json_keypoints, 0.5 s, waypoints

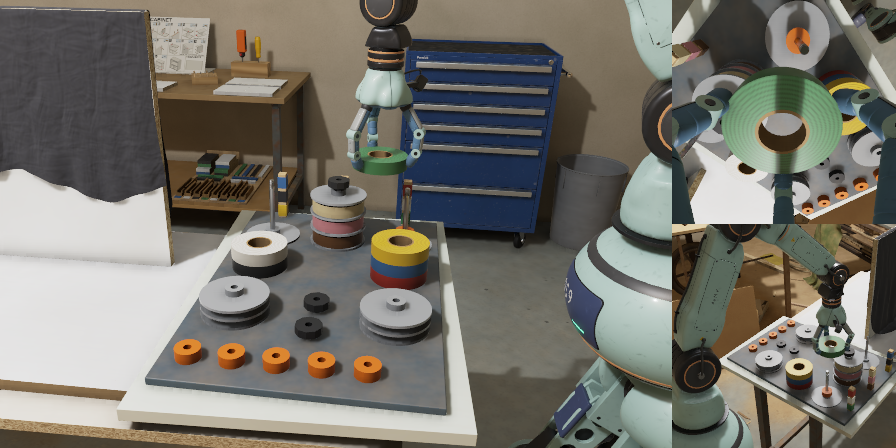R 402 -154 246, 1 0 -100, -27 96 0, 88, tips 0 -53 147, 44 25 147, -45 25 147. Base. Camera 411 840 554, 6 -91 -41, -100 -7 2
{"arm": {"points": [401.3, -154.4, 366.0, 416.4, -206.0, 246.0, 387.6, -102.4, 246.0], "thumb": [0.0, -53.3, 146.6], "index": [44.3, 24.9, 146.6], "middle": [-44.6, 25.2, 146.6]}, "base": [0.0, 0.0, 0.000]}

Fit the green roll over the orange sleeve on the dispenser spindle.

{"arm": {"points": [350.5, -176.6, 293.9, 362.4, -221.4, 173.9, 337.6, -132.0, 174.0], "thumb": [0.0, -41.5, 145.8], "index": [26.3, 16.9, 143.6], "middle": [-27.8, 16.0, 144.7]}}
